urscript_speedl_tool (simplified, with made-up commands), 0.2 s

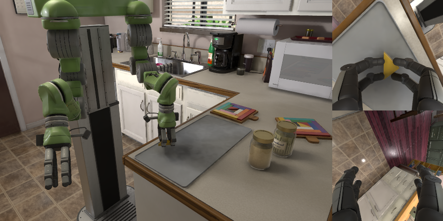R -288 427 489, 15 79 -60, 33 -61 -72, 126, tips 18 -74 147, 18 74 147, -18 74 147, -18 -74 147. L -1 512 817, 0 100 0, -19 0 98, 15, tips 19 18 131, 18 -14 131, -18 -14 131, -18 16 131. Base. Camera 1517, 0 41 91, 100 0 0

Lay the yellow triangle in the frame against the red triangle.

right: speedl(in_tool([0.000, 0.000, 0.000, 0.00, 0.00, 0.00]), a=5)
right: rq_move(0)
right: set_thumb([0.000, 0.000, 0.000])
right: set_index([0.000, 0.000, 0.000])
right: set_middle([0.000, 0.000, 0.000])
right: set_ring([0.000, 0.000, 0.000])
left: speedl(in_tool([-0.142, 0.065, -0.017, 0.00, -0.01, -0.75]), a=5)
left: rq_move(254)
left: set_thumb([0.000, 0.000, 0.000])
left: set_index([0.000, 0.000, 0.000])
left: set_middle([0.000, 0.000, 0.000])
left: set_ring([0.000, 0.000, 0.000])
set_base([0.000, 0.000, 0.00])
